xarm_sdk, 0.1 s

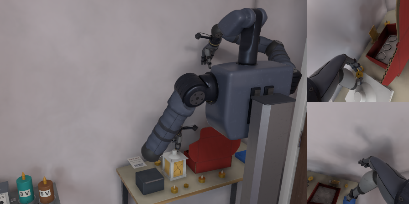R 550 -125 1378, 0 0 -100, 98 -20 0, 96, tips 15 -12 123, 21 106 124, 4 106 125, -13 107 122, -28 104 102. L 491 64 919, 0 1 -100, -90 45 0, 20, tips 14 -29 124, 24 -63 126, 6 -66 125, -10 -42 56, -22 -42 51. Camera -878 738 1721, 88 -34 -33, -36 -93 0
right.set_servo_cartesian([550.4, -125.3, 1377.9, -179.9, -0.2, 78.6])
right.set_gripper_position(850)
right.move_thumb(14.9, -12.0, 123.1)
right.move_index(21.1, 105.7, 124.2)
right.move_middle(3.9, 106.3, 125.3)
right.move_ring(-12.5, 106.7, 121.6)
right.move_little(-28.1, 104.4, 102.2)
left.set_servo_cartesian([491.4, 63.8, 918.6, 179.9, 0.4, -116.5])
left.set_gripper_position(180)
left.move_thumb(14.4, -29.0, 124.1)
left.move_index(24.1, -62.9, 125.7)
left.move_middle(6.1, -65.7, 125.2)
left.move_ring(-9.7, -42.0, 56.1)
left.move_little(-21.7, -41.7, 50.7)

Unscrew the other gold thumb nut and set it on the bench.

right.set_servo_cartesian([551.0, -124.2, 1377.7, -179.9, -0.1, 78.6])
left.set_servo_cartesian([492.8, 65.6, 925.1, 179.8, 0.2, -142.7])
left.set_gripper_position(225)
left.move_thumb(14.6, -26.9, 124.1)
left.move_index(24.1, -65.1, 125.6)
left.move_middle(6.2, -68.0, 125.2)
left.move_ring(-9.8, -41.8, 56.0)
left.move_little(-21.0, -40.9, 51.4)
